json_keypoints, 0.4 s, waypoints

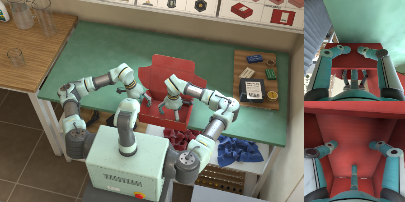R 484 -76 16, 0 1 -100, -88 47 1, 87, tips 0 -54 146, 42 24 145, -45 26 145. L 487 83 40, -1 -37 -93, 88 44 -19, 28, tips 0 18 145, 17 -10 144, -24 -14 145. Base. Camera -618 -270 1553, 59 16 -79, 25 -97 -1
{"right": {"points": [484.5, -76.5, 136.1, 531.0, -100.9, 15.7, 436.9, -50.3, 16.5], "thumb": [0.0, -53.7, 145.8], "index": [42.1, 24.0, 145.1], "middle": [-45.1, 26.1, 145.5]}, "left": {"points": [489.1, 127.3, 151.8, 508.4, 93.8, 35.7, 466.4, 72.4, 44.8], "thumb": [0.0, 17.9, 144.8], "index": [17.3, -9.8, 143.5], "middle": [-24.5, -14.1, 145.3]}, "base": [0.0, 0.0, 0.000]}

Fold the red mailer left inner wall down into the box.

{"right": {"points": [483.2, -78.2, 121.2, 533.5, -105.0, 0.3, 429.9, -49.4, 2.1], "thumb": [0.0, -56.8, 146.2], "index": [49.4, 28.3, 146.5], "middle": [-48.7, 28.2, 146.2]}, "left": {"points": [489.7, 138.6, 148.5, 498.8, 89.7, 38.6, 477.2, 79.1, 44.3], "thumb": [0.0, 7.5, 141.4], "index": [7.9, -5.0, 140.6], "middle": [-9.8, -5.6, 140.7]}, "base": [-0.1, 0.1, 0.000]}
